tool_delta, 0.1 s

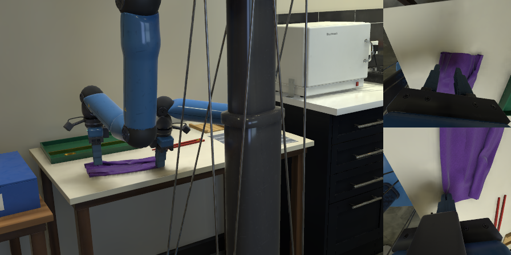R -133 547 1556, -12 97 22, -47 -26 84, 2. L -346 510 1510, 0 100 0, -25 0 97, 36. Base. Camera 568, -1 26 97, 100 4 0

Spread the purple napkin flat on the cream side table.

R500500500500500500498 L500493519500500497494 B500500500
